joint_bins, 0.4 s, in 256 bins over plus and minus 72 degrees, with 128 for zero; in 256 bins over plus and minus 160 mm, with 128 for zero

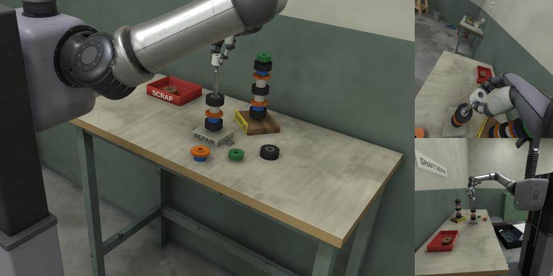R joints 141 51 35 98 -21 -58 -41, 456 -133 1032, -30 17 -94, 49 87 0, 20, tips 12 23 104, 20 56 105, 5 55 105, -8 36 47. Torso joints 742. Base. Camera -429 -761 1396, 70 52 -48, 61 -79 4

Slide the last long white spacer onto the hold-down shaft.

127 128 128 128 128 129 127 16 128 128 128 128 128 128 128 128 128 128 128 128 128 128 128 128
